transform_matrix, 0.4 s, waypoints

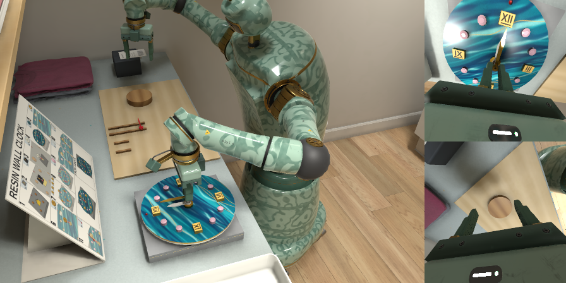R 502 -321 163, 1 0 -100, -92 40 -1, 80. L 504 390 95, -1 0 -100, 0 -100 0, 14. Base. Camera 675 1110 820, -25 -76 -60, -95 31 1
right matrix: -0.399 -0.917 0.011 0.502 -0.917 0.400 0.001 -0.321 -0.005 -0.010 -1.000 0.163; gripper: 0.080
left matrix: 1.000 -0.003 -0.014 0.504 -0.003 -1.000 -0.001 0.390 -0.014 0.001 -1.000 0.095; gripper: 0.014
base: 0.000 0.000 0.000

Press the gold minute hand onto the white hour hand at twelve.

right matrix: -0.399 -0.917 0.011 0.502 -0.917 0.399 0.000 -0.321 -0.005 -0.010 -1.000 0.163
left matrix: 1.000 -0.004 -0.013 0.504 -0.004 -1.000 -0.001 0.390 -0.013 0.001 -1.000 0.092; gripper: 0.000
